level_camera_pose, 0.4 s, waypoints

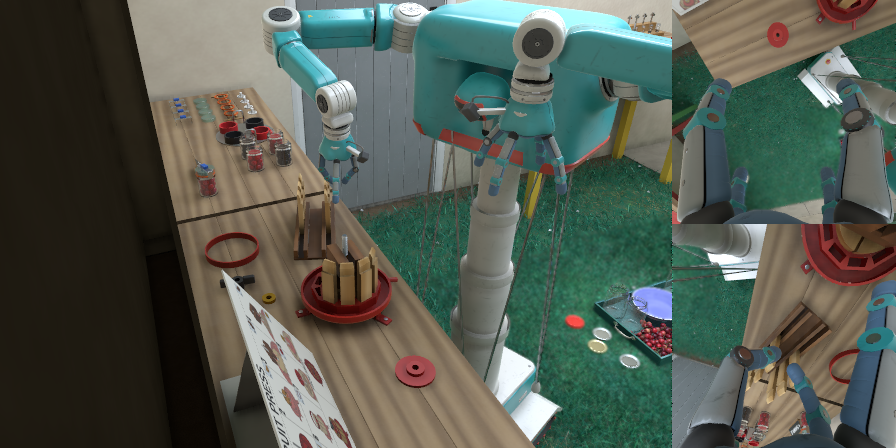R -15 622 1189, 0 99 15, -100 -1 8, 14, tips 0 -13 123, 96 0 109, 0 14 123, -96 0 109. L 281 419 804, 0 100 -1, -71 0 71, 126, tips 0 73 123, 73 0 123, 0 -73 123, -73 0 123. Base. Camera 1664, -2 53 85, 100 3 0
R496656547500599515400499508014t500500500i500500500m500500500r500500500 L570605451500600499429500571126t500500500i500500500m500500500r500500500 B500500500

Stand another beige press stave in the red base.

R489663570500599515400499507014t500501500i500500501 L570605451500600500429500571126 B501500500
